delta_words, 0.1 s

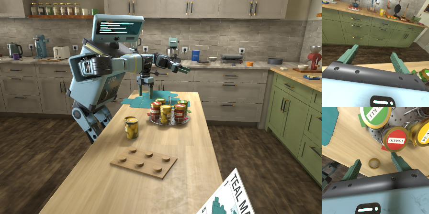R -94 399 1401, 1 100 1, 70 0 -71, 87. L 211 303 1770, 91 27 -31, -33 1 -94, 94. Base. Camera 553, 0 32 95, 100 -1 0

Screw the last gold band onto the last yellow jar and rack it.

R left 52 near 29 ccw 13 L right 0 tipaway 0 B500500500
